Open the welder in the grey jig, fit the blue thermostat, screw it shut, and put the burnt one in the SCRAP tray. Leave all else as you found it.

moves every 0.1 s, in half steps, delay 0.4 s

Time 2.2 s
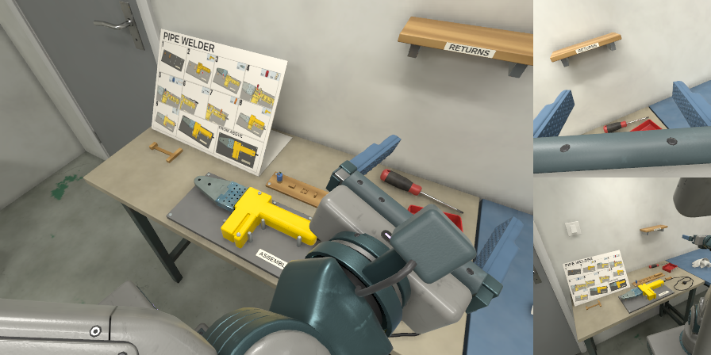C548 R541552294574506567566516426110e415520251

hold
R500504500
R500516500e500516500
R500530500e500532500
R500544500e500544500
R500554500e504544501
R500556500e504544501
R500548500e503544500
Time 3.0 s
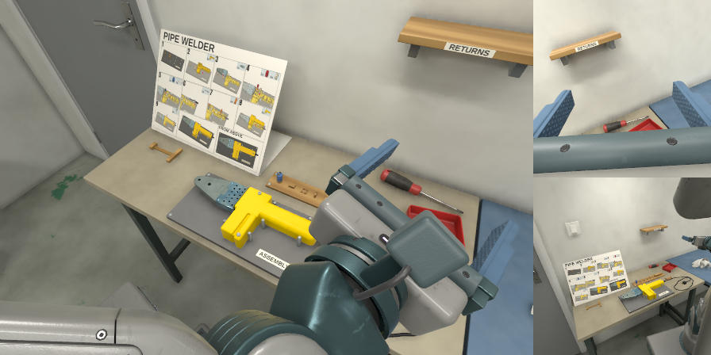C548 R541555294574506567566516426110e415523251

R500542500e500544500
R500542500e500544500
R500542500e500544500
R500542500e500544500
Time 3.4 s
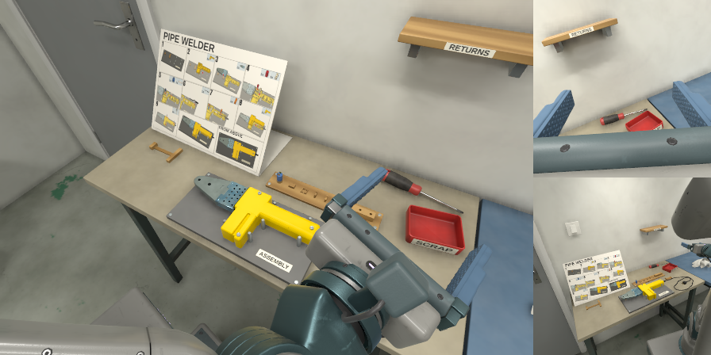C548 R541565294574506567566516426110e416529251

R500542500e500544500
R500540500e498544499
R500530500e496544499
Re496528499
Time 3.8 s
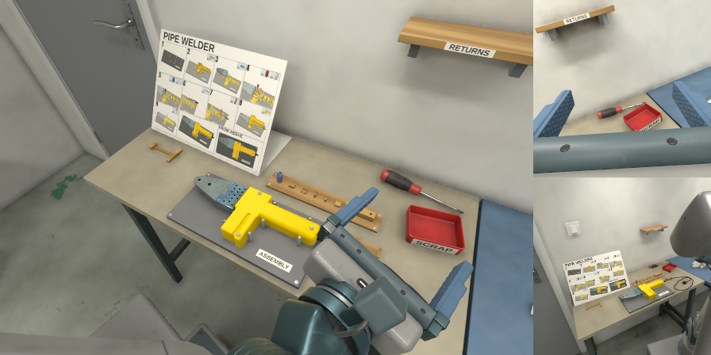C548 R541575294574506567566516426110e416540251

hold
hold
hold
hold
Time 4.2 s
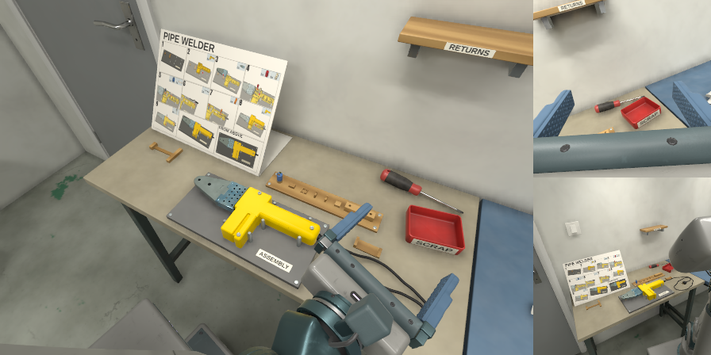C548 R541581294574506567566516426110e415547251

hold
Re501500514
Re500498528
Re500498537
R500502500e502500538
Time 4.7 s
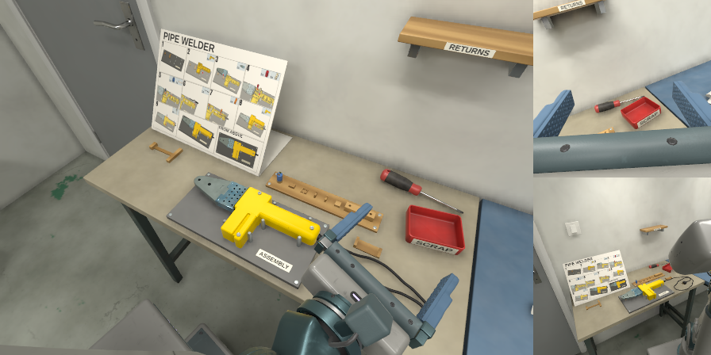C548 R541581294574506567566516426110e415548250

R501502498e502500538
Re503500537
Re503500537
Re505502538
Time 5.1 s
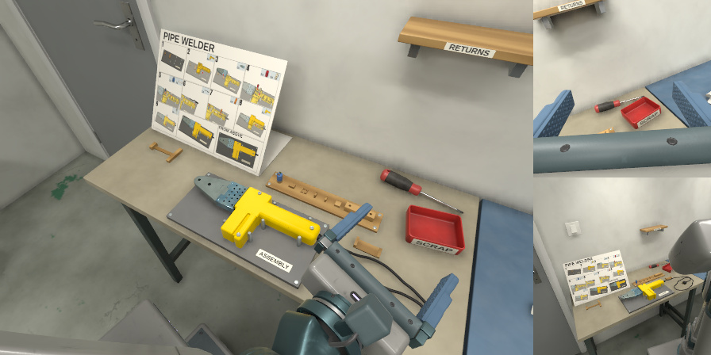C548 R541581294574506567566516426110e415548257

Re504502539
R499502502499500502500e502504535
R489508507489496504500e492506525
R476514514479490506500e483508514
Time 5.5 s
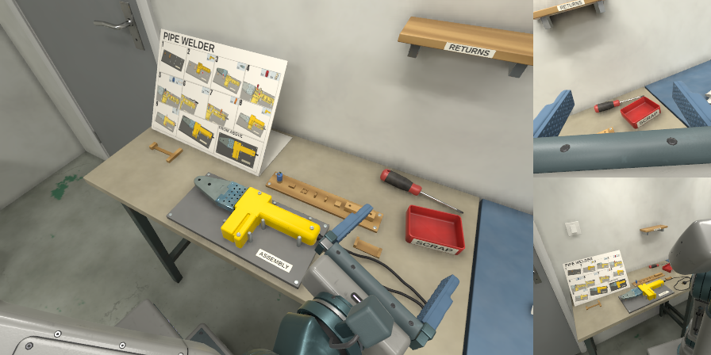C548 R541581294574506567566515426110e416548265

R462518520470484508500e475508511
R455524525465480510500e476510519
R450526529461474512500e483510520
R446530530457468514500e490506512
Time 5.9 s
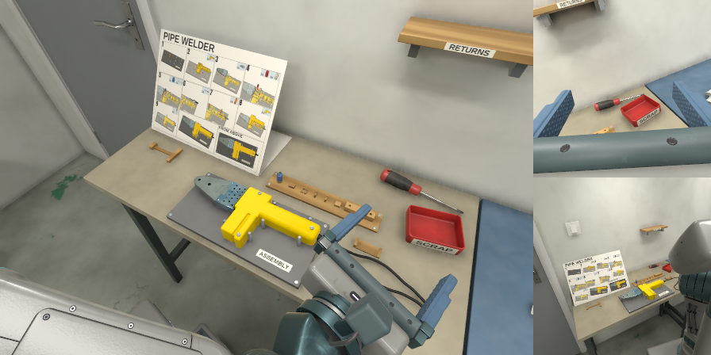C548 R540582295572511568567513427110e414549270

R445530532459464512500e496502502
R442532532463462513500e503498497
R442532532467460514500e510494485
R443532531468456513500e518490479
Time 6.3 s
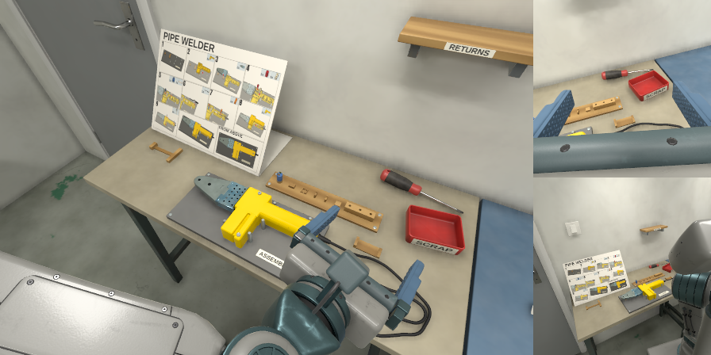C548 R531587301560534573577501436110e410551273

R447528529474456512500
R451526527478460513500
R460522524485466511500
R470516517491472508500
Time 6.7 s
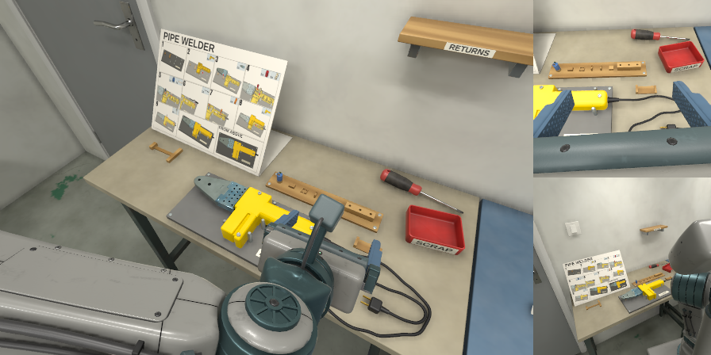C548 R520592306539555574590495456110e411551272

R482508509496484505500
hold
hold
R502500501500500500500
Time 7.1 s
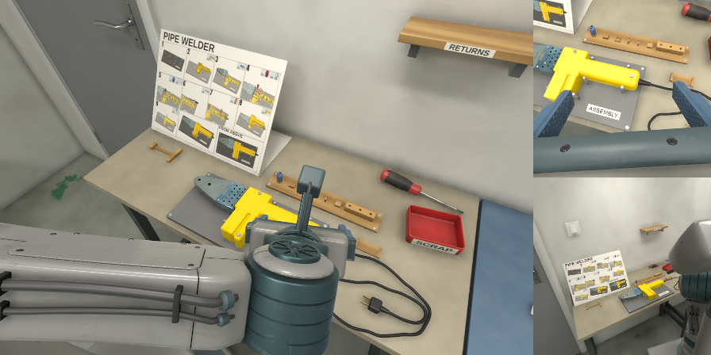C548 R510598312511569571599499486110e417548268

R503502503498498496460
R512506510493488484460
R520512519487476468460
R531520528482462456477
